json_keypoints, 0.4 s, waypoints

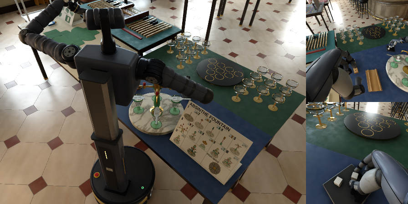R 549 -405 25, 24 44 -87, 87 -49 0, 11, tips 15 28 125, 15 65 126, 7 43 74, -10 40 66, -21 39 60. L 430 281 523, -24 -44 -87, -88 48 0, 13, tips 17 -27 107, 18 -66 108, 6 -44 74, -10 -40 66, -22 -39 60. Base. Camera -813 -451 1193, 69 18 -70, 27 -96 2
{"right": {"points": [519.8, -457.7, 129.0, 535.2, -397.6, 25.1, 562.6, -413.0, 25.0], "thumb": [15.3, 28.0, 124.6], "index": [15.1, 65.3, 126.1], "middle": [6.7, 43.5, 74.0], "ring": [-10.1, 40.4, 65.7], "little": [-21.2, 38.7, 59.5]}, "left": {"points": [458.6, 333.2, 626.6, 415.7, 288.6, 522.5, 444.5, 272.9, 522.5], "thumb": [17.0, -27.2, 106.5], "index": [17.5, -66.5, 108.1], "middle": [6.5, -43.5, 73.8], "ring": [-9.9, -40.3, 65.7], "little": [-21.5, -39.0, 59.6]}, "base": [0.0, 0.0, 0.000]}

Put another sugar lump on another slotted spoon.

{"right": {"points": [519.6, -456.3, 127.2, 540.4, -399.2, 23.2, 558.1, -409.3, 23.2], "thumb": [15.3, 34.1, 124.6], "index": [16.3, 55.2, 126.1], "middle": [6.6, 43.3, 73.8], "ring": [-10.0, 40.4, 65.2], "little": [-20.9, 38.6, 59.5]}, "left": {"points": [458.5, 333.1, 626.6, 415.5, 288.6, 522.5, 444.5, 272.8, 522.6], "thumb": [17.0, -26.5, 107.3], "middle": [6.5, -43.6, 73.4], "ring": [-10.0, -40.4, 65.6], "little": [-21.3, -39.0, 59.7]}, "base": [-0.1, 0.0, 0.000]}
